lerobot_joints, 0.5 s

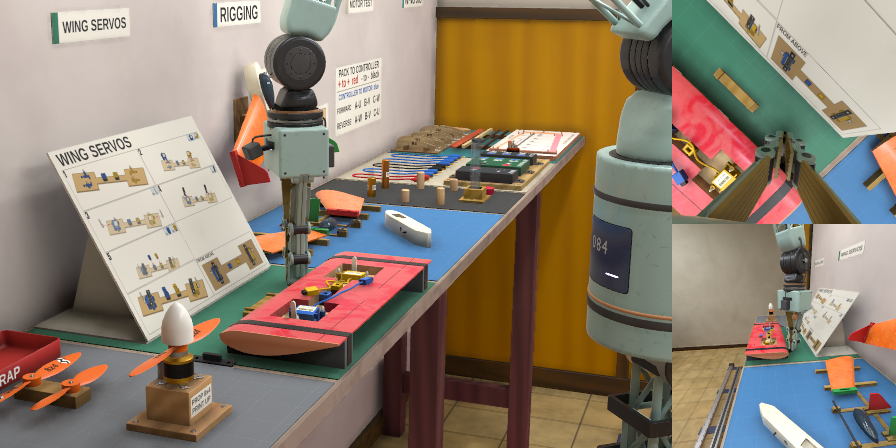R joints 3 44 118 1 18 -2, 702 -35 28, 0 1 -100, -4 -100 -1, 4. Torso joints 199. Base. Camera 1166 1566 504, -31 -92 -23, -95 31 0
{"j1.pos": 3.1, "j2.pos": 44.2, "j3.pos": 117.8, "j4.pos": 1.0, "j5.pos": 18.1, "j6.pos": -1.7, "grip.pos": 2, "t1.pos": 199.2, "forward.pos": 0.0, "left.pos": 0.0, "turn_left.pos": 0.0}

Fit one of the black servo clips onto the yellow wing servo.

{"j1.pos": 3.8, "j2.pos": 42.8, "j3.pos": 116.4, "j4.pos": 0.7, "j5.pos": 20.6, "j6.pos": -0.6, "grip.pos": 0, "t1.pos": 199.2, "forward.pos": 0.0, "left.pos": 0.0, "turn_left.pos": 0.0}
